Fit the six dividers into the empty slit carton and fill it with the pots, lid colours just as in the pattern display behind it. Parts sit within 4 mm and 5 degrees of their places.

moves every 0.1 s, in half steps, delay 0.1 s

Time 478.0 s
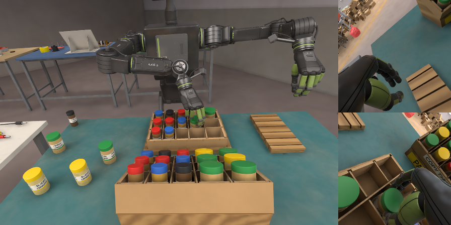C531 R522609412501600500538499408047t515515624i524577626m507576625r490543556l478541551e435550441 L611578400500600500505500600015t515468624i524438626m507438625r490459566l479461559e634542496

Rr500496503l501497503
Rt500499500i500502500r500499505l500498505
Rm500501500r500499504l500499503
R498484502r500500506l500500502
R498458502r500499505l501500502
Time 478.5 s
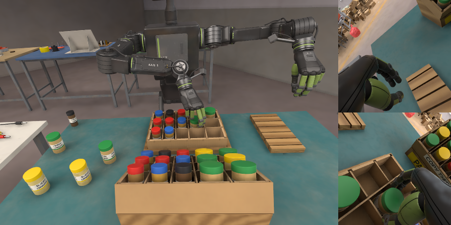C531 R522608412501600500538499408056t515511624i524582626m507582626r490541562l478539555e435549441 L611578400500600500505500600015t515468624i524438626m507438625r490459566l479461559e634542496

R490446496r500500504e494466500
R474454488500504500500e482468502 Le498488502
R450470475500506500500l500500502e462478509
R421484461500508500500
R401486450500512500500l500500502
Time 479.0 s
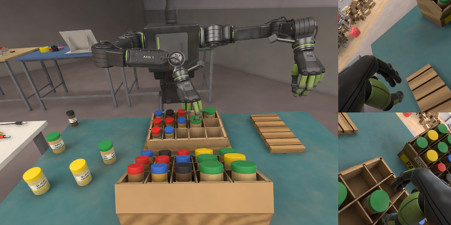C531 R512599406501600500534499406056t515511624i524582626m507582626r490541566l479539558e426543443 L611579400500600500505500600015t515468624i524438626m507438625r490459566l479461559e634542497

R391490444500514500500
R387498442500514500500e430496527
R387500442500514502500 Le502494500
R389498440500514502500
R389502442500514500500
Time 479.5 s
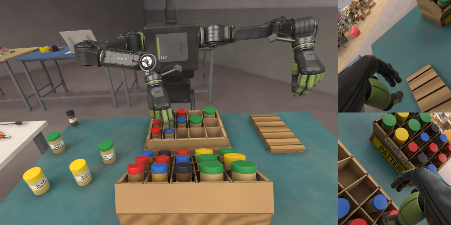C531 R485598392501600500523499403056t515511624i524582626m507582626r490541566l479539559e408543450 L611578400500600500505500600015t515468624i524438626m507438625r490459566l479461559e634541497

R387496442500514500500
R385498442500514500500e466498523
R387498442500514500500
R387498440500514502500
R389498442500514502500
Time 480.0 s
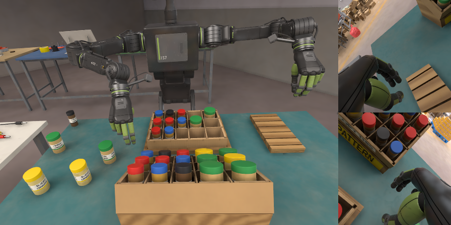C531 R455598375501600500510500401056t515511624i524582626m507582626r490541566l479539559e399544456 L611578400500600500505500600015t515468624i524438626m507438625r490459566l479461559e634541497

R389498442498512500500
R389500444498512500500
R391502444500514500500e512506490
R407506452500512500500e520506486
R431514465498508502500e520508484
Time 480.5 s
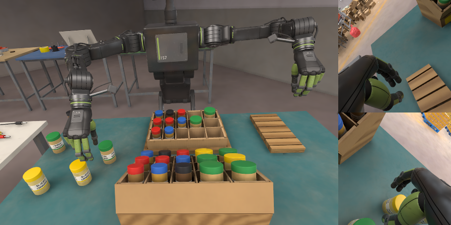C531 R423599358501600501497501400056t515511624i524582626m507582626r490541566l479539559e400546455 L611578400500600500505500600015t515468624i524438626m507438625r490459566l479461559e634541497

R460516481498506502500e514510492
Re508508494
R496498502
hold
R498500502
